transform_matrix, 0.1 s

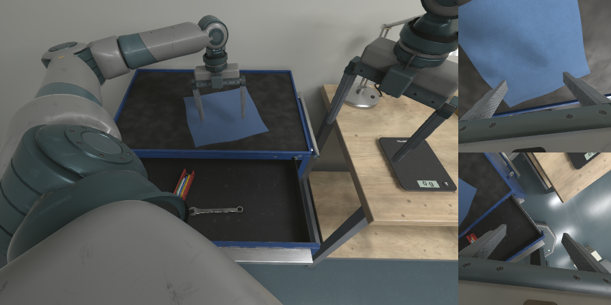R 514 96 359, 0 0 -100, 0 -100 0, 128. L 494 492 158, -4 -16 -99, 72 -69 8, 128. Camera 108 58 700, 42 44 -79, 72 -69 0
right matrix: 1.000 -0.001 -0.001 0.514 -0.001 -1.000 -0.002 0.096 -0.001 0.002 -1.000 0.359; gripper: 0.128
left matrix: 0.695 0.717 -0.042 0.494 0.704 -0.692 -0.161 0.492 -0.144 0.082 -0.986 0.158; gripper: 0.128

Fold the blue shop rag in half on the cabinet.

left matrix: 0.626 0.779 -0.042 0.520 0.767 -0.625 -0.147 0.453 -0.140 0.060 -0.988 0.155
